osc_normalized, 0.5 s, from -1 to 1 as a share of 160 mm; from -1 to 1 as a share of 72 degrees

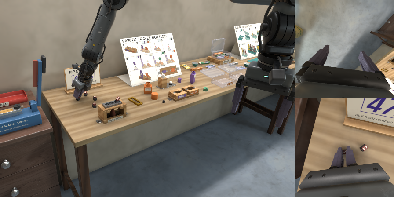R -37 -788 31, -17 -44 -88, -94 35 0, 14. L 459 -60 328, 0 -1 -100, -38 -93 0, 94. Base. Camera 990 -262 620, -87 -12 -47, -17 98 5

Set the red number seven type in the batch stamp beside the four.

[0.101, 0.210, 0.224, 0.028, 0.000, 0.133, 1.00, 0.000, 0.000, 0.000, 0.000, 0.000, 0.000, -1.00, 0.000, 0.000, 0.000]
